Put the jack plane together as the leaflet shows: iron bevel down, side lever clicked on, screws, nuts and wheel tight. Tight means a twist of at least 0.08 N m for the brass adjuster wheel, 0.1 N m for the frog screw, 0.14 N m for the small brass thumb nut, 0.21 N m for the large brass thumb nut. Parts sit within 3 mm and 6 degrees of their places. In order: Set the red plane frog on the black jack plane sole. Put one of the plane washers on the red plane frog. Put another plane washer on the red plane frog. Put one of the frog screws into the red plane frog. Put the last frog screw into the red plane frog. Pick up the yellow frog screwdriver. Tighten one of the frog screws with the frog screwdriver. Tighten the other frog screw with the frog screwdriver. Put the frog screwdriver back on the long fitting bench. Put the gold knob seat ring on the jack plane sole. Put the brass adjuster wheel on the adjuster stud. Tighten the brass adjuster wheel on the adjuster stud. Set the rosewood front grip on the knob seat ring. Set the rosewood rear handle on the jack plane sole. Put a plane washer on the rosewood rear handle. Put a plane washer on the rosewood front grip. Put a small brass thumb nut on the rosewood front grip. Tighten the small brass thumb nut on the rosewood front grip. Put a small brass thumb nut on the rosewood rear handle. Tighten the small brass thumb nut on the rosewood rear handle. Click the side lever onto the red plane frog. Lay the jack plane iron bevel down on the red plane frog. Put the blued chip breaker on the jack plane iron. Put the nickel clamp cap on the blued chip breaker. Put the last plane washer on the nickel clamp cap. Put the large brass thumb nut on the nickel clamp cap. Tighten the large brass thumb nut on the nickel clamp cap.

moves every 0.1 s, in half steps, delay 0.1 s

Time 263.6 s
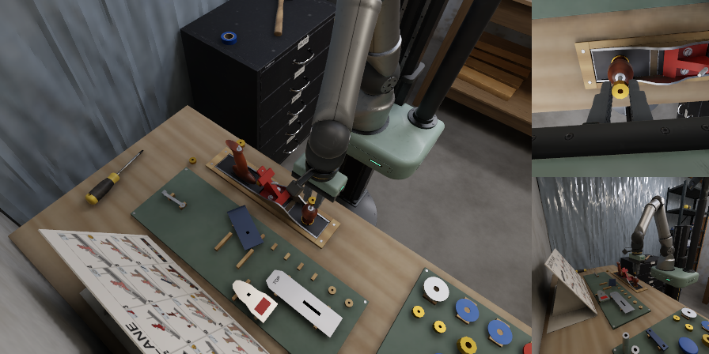C554 R535679361500600500422500562019e553561427

R498504500
hold
hold
R500504502
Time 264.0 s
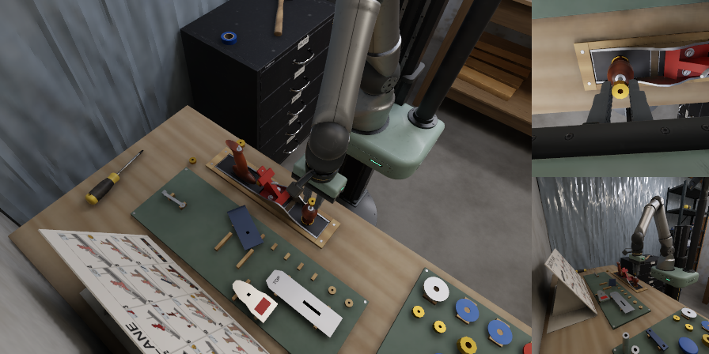C554 R535680361500600500422500562019e553561427

R500510502
R500514500
R500514500e484508497
R500514500
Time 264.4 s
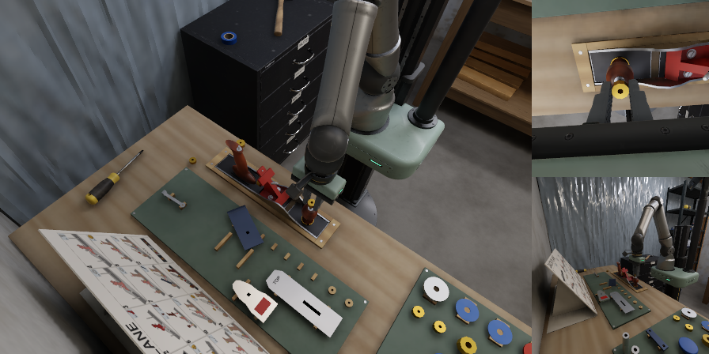C554 R535682362500600500422500562019e552562426

R500514502
R500510502
hold
hold
R500500500
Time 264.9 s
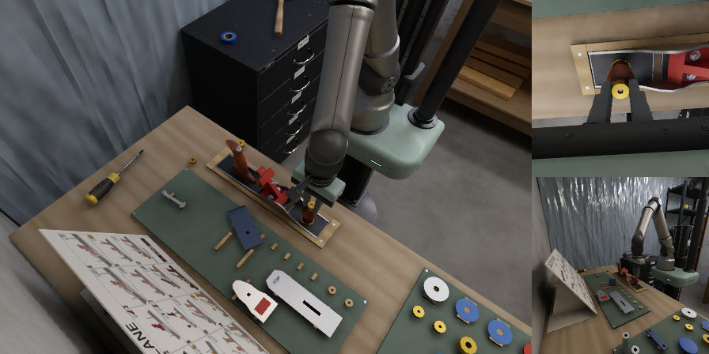C554 R535684361500600500422500562019e549563425

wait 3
R500500500500500500514
R500500500500500500503
hold
hold
